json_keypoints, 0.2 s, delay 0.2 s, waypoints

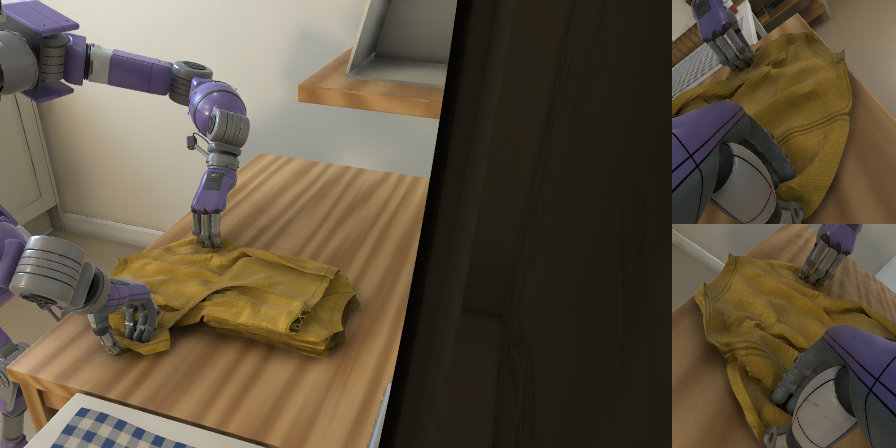R 603 -220 16, 0 0 -100, -2 100 0, 21, tips 15 28 125, 21 66 126, 4 64 125, -12 65 122. L 549 92 17, 1 0 -100, -21 98 0, 21, tips 15 -29 125, 21 -65 125, 4 -64 125, -13 -65 122. Base. Camera 1136 -702 592, -32 81 -49, 92 38 3
{"right": {"points": [602.5, -220.1, 136.0, 603.1, -240.5, 15.9, 602.2, -199.1, 16.0], "thumb": [15.0, 28.5, 124.5], "index": [20.9, 65.7, 125.5], "middle": [3.7, 64.1, 125.3], "ring": [-12.3, 64.6, 121.9]}, "left": {"points": [548.0, 91.3, 136.7, 544.4, 111.6, 16.8, 553.0, 71.8, 16.7], "thumb": [14.7, -28.9, 124.7], "index": [21.1, -64.9, 125.4], "middle": [3.8, -64.4, 125.3], "ring": [-12.6, -64.7, 121.7]}, "base": [0.0, 0.0, 0.000]}

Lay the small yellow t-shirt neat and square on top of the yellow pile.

{"right": {"points": [603.4, -225.8, 133.9, 603.5, -240.4, 14.0, 602.9, -213.3, 13.8], "thumb": [15.0, 36.0, 124.5], "index": [20.9, 58.5, 125.5], "middle": [3.7, 56.0, 125.2], "ring": [-12.3, 54.8, 121.9]}, "left": {"points": [547.2, 97.6, 133.2, 544.8, 110.6, 13.2, 550.3, 85.2, 13.1], "thumb": [14.9, -37.0, 124.7], "index": [21.1, -56.3, 125.5], "middle": [3.8, -56.3, 125.4], "ring": [-12.6, -56.5, 121.7]}, "base": [0.2, -0.1, 0.000]}
